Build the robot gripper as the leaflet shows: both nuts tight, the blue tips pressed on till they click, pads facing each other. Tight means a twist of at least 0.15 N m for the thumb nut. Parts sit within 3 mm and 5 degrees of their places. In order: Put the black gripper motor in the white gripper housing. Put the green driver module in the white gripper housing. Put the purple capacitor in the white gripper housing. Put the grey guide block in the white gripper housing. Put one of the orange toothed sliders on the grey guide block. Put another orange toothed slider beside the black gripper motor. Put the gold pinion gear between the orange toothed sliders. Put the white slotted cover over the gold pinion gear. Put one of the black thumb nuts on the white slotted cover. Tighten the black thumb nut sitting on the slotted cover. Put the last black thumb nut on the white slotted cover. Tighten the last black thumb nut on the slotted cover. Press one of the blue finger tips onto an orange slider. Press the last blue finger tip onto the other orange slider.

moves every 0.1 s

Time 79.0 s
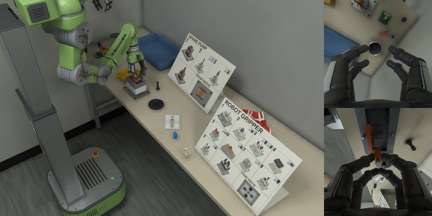C543 R464749583515596476582502557007t518489646i518512646m482506646r482496646e420707531 L402704708501600500409501540040t518528646i518472647m482472646r482528646e372666641

R501500498
R501501499
R501503499e501499501
R500505499e500500500
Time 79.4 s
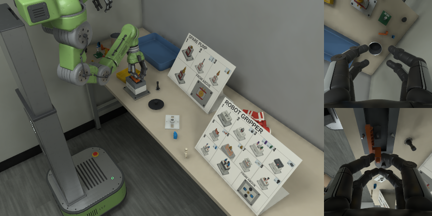C543 R465749583515596475582502557007t518489646i518512646m482506646r482496646e420707531 L402704708501600500409501540040t518528646i518472647m482472646r482528646e372666641

R500505499
R500504499
R499503498
R498504498
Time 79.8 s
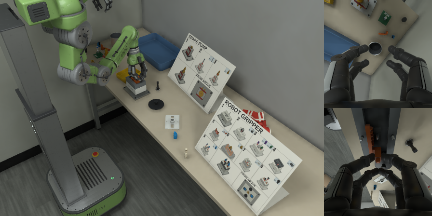C543 R465752583515596475582502557007t518489646i518512646m482506646r482496646e420708531 L402704708501600500409501540040t518528646i518472647m482472646r482528646e372666641

R499503498
R500503498
R500503498
R500502499
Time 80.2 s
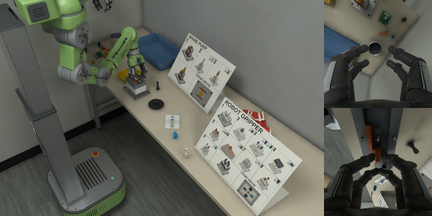C543 R465753583515596476582502557007t518489646i518512646m482506646r482496646e420709531 L402704708501600500409501540040t518528646i518472647m482472647r482528646e372666641

hold
hold
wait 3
R501500498
hold
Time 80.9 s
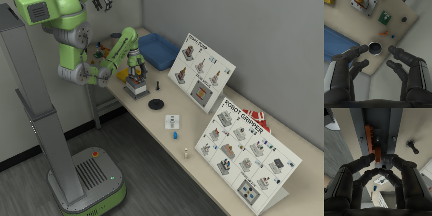C543 R465754583515596476582502557007t518489646i518512646m482506646r482496646e420709531 L402704708501600500409501540040t518528646i518472647m482472646r482528646e372666641

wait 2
Rt500507497i500489496m500489495r500511495
Rt500501500i500499500m500499500r500501500
Rt500499500i500501500m500501500r500499500
Rt500499500i500501500m500501500r500499500
R500500498t500498499i500502499m500502499r500498499
Rt500497499i500502499m500502499r500498499
Rt500494500i500507500m500509500r500490500
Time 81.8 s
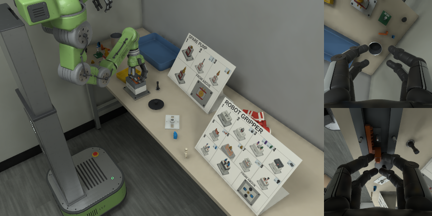C543 R465754582515596476582502557015t518485646i518516645m482510646r482492646e420709531 L402704708501600500409501540040t518528646i518472647m482472646r482528646e372666641

Ri500505501r500489501
Rt500498501i500503501m500507501
Ri500499501
R500495499r500498500 L499500498500502500500t500496500i500505500m500505500r500495500
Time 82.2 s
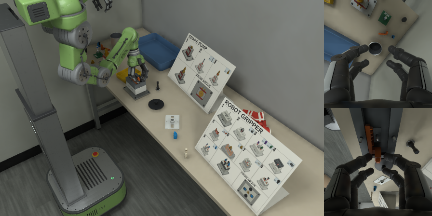C543 R465753582515596476582502557022t518482647i518519647m482518647r482482647e420709531 L402704708501600500409501541040t518528646i518472647m482472647r482528646e372666641

R500488499m500501500 L499503498500506500500
R506481494 L498506498501510500500t500496500i500505500m500505500
R517474488501498501500 L497507498501512500500
R528472482501497502500 L497508498500514500500t500492498i500512497m500512497r500488497
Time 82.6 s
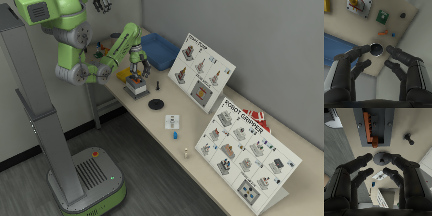C543 R470744579515596477581502559021t518482647i518518647m482518647r482482647e421705530 L401707708501600500416501554029t518523646i518478647m482478646r482523646e372668640

R535475477502496503500 L497510498500517500500t500499500i500502500m500502500r500498500
R540478475502496503500 L497511498500518500500t500492498i500511497m500511497r500489497
R541479474502496503500 L497511498500519500500t500502501i500495501m500495501r500504501
R540479475502495502500 L497511499501519500500
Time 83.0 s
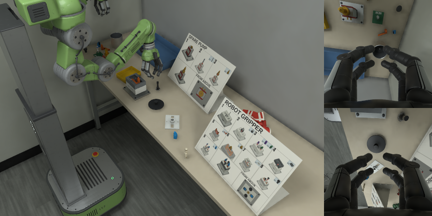C543 R487735569511598481577504564021t518482647i518518647m482518647r482482647e427698529 L400713708500600499435501576019t518519646i518483645m482483645r482517645e371670640

R540478475502495502500 L496511499501518500500m500493502
R540478474502496502500 L496511498500518500500i500497501r500503501
R540478474503496502500 L496511498500518500500
R540479474503496502500 L497511498501519500500
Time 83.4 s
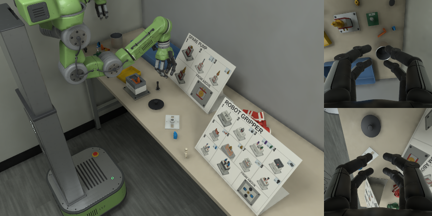C543 R504726558508599486572504569021t518482647i518518647m482518647r482482647e436692528 L398718708500600500458500591027t518521646i518479647m482479647r482521646e370672639

R540479475502495502500 L497511498501519500500
R540478475502495502500 L496511498500518500500
R540478475503496501500 L496511499500518500500
R539478474503496501500 L496512499500519500500
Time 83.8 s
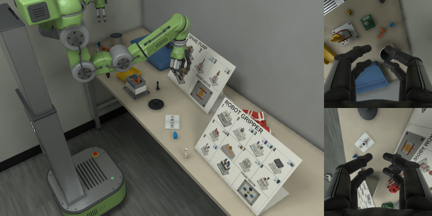C543 R522716547505599490567504574021t518482647i518518647m482518647r482482647e450683527 L397723708500600500486500599027t518521646i518478647m482479647r482521646e369674638

R539478474503495501500 L496511498500518500500
R539478475503495501500 L496511498500518499500
R539478474503495502500 L496511499501519499500
R528480470503495502500 L496512499501519500500
